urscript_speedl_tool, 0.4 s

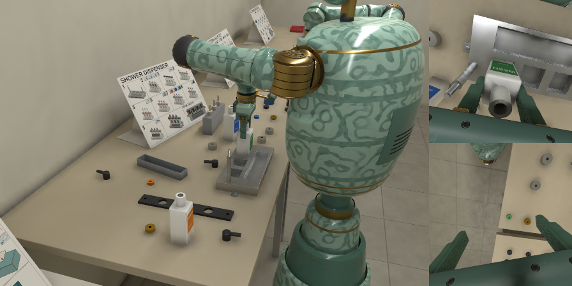R 380 455 1574, -1 100 1, -100 -1 -8, 110. L 112 616 1313, 1 100 0, -31 0 -95, 49. Base. Camera 730, 0 45 89, 100 0 0

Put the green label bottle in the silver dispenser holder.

speedl(in_tool([0.000, 0.000, 0.000, 0.00, 0.00, 0.00]), a=5) # right
rq_move(0) # right
speedl(in_tool([0.000, 0.002, 0.002, 0.00, 0.00, 0.00]), a=5) # left
rq_move(118) # left
set_base([0.000, 0.000, 0.000])
